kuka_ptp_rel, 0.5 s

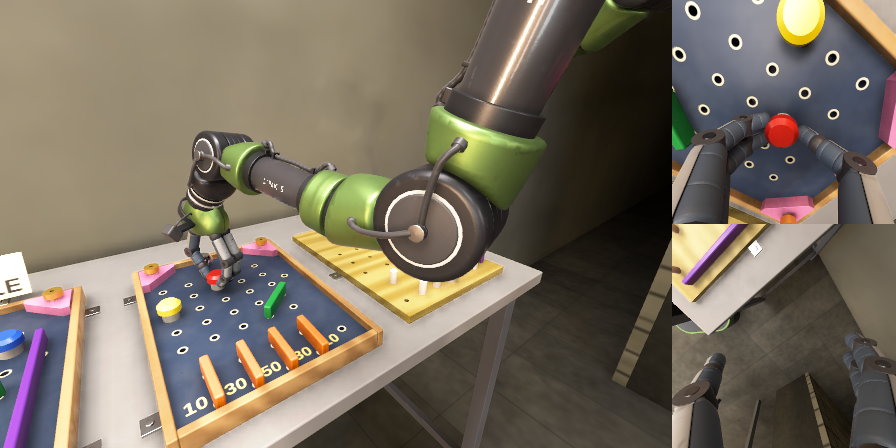R joints -14 73 3 10 -115 15, 684 -52 185, 0 0 -100, 100 0 0, 126, tips 0 -75 146, 12 74 147, -12 74 147. L joints 49 10 91 -8 -63 -166, 402 612 32, -1 -3 -100, 47 88 -3, 27, tips 0 21 145, 12 -23 146, -12 -22 146. Torso joints 724. Base. Camera -129 412 336, 93 -5 -36, -5 -100 0

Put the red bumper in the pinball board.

R: PTP_REL {A1 -0.05, A2 -1.05, A3 2.19, A4 0.11, A5 -1.17, A6 0.29}
L: PTP_REL {A1 -0.02, A2 0.14, A3 -2.00, A4 -0.17, A5 1.77, A6 0.32}
L: GRIP(11.9)
